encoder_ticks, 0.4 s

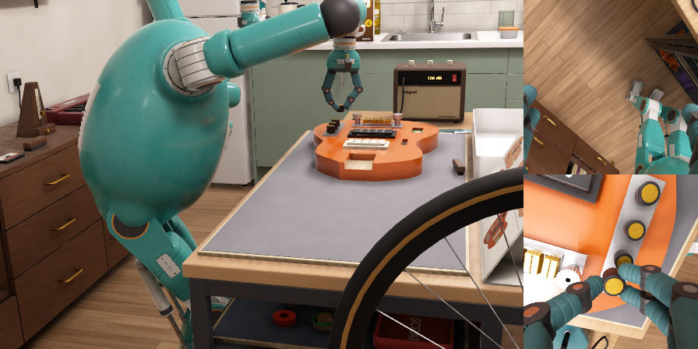R joints 123 50 -84 100 110 -86 -99, 454 -44 975, -6 1 -100, -100 8 6, 12, tips 0 -14 145, 12 15 146, -12 15 146. L joints 74 139 -48 122 -54 85 -57, 289 452 1054, 0 0 -100, 34 -94 0, 126, tips 0 75 145, 12 -74 147, -12 -74 147. Torso joints 420. Base. Camera -38 -1761 1324, 15 95 -29, 99 -17 -4
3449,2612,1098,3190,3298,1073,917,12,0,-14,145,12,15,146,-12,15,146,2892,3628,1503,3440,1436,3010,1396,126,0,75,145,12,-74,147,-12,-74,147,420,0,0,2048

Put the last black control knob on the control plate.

3447,2530,1087,3133,3279,1094,914,0,0,-6,142,12,8,144,-12,8,144,2893,3628,1502,3440,1437,3009,1395,126,0,75,145,12,-74,147,-12,-74,147,420,0,0,2048
